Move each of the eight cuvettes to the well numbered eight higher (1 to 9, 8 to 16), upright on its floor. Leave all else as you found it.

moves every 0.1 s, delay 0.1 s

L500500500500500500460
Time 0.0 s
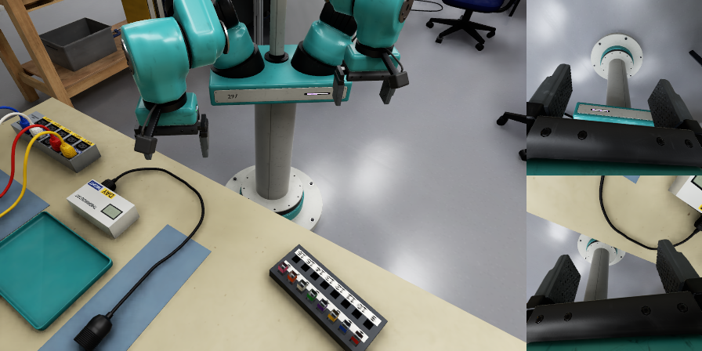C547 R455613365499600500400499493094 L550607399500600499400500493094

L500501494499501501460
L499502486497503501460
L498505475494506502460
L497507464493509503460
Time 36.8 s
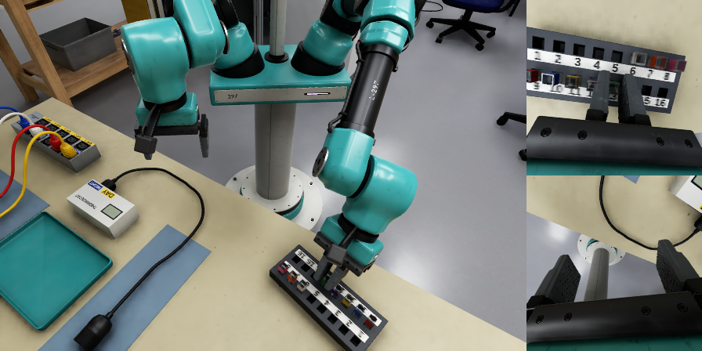C547 R455613365499600500400499493094 L526645314463584461431503573018

hold
hold
hold
hold
L499492499501500501500
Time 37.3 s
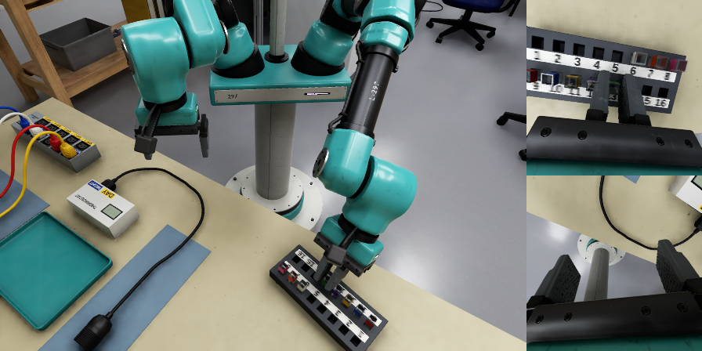C547 R455613365499600500400499493094 L526646314463584461431503573015

L496484498502500501500
L488484495502500500500
L480490493502500499500
L477497495503500498500
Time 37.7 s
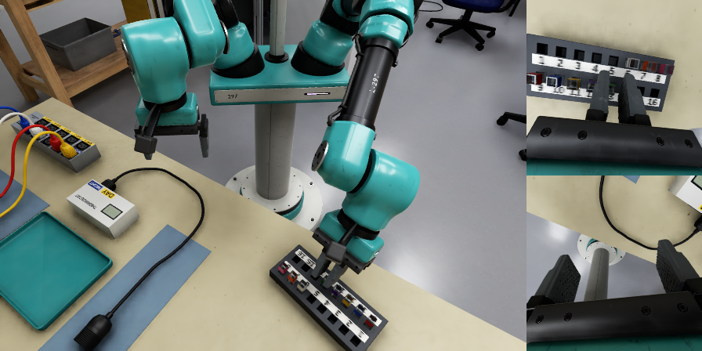C547 R455613365499600500400499493094 L523640313462585463431501572015

L478500498502500498500
L487504500501500499500
L495504500
L500504500
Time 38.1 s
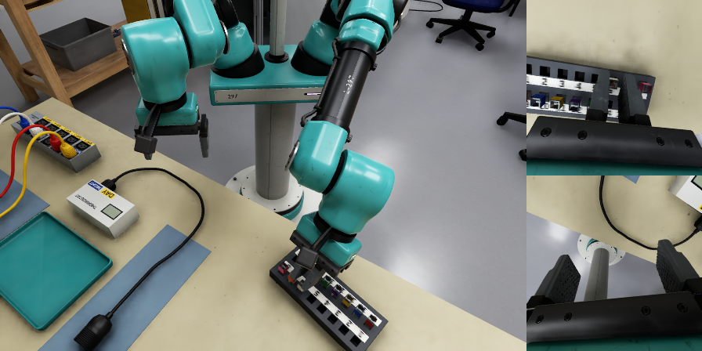C547 R455613365499600500400499493094 L515640312464587466431500572015

L500504500
hold
hold
hold
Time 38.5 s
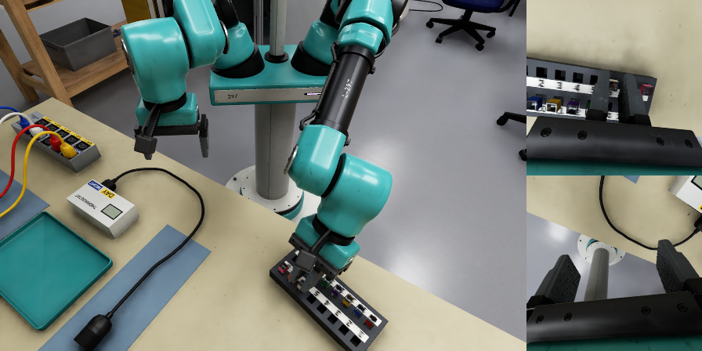C547 R455613365499600500400499493094 L515642312464587466431500573015

L500501500
L500503500
L500505500
L500505500
L500504500
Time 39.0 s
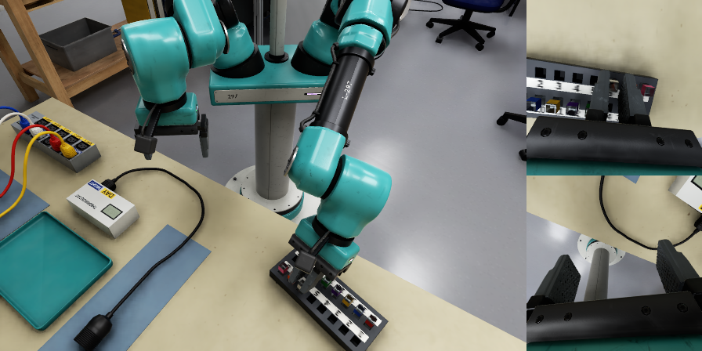C547 R455613365499600500400499493094 L515643312464587466431500573015

L500504500
L500505500
L500505500
L500503500
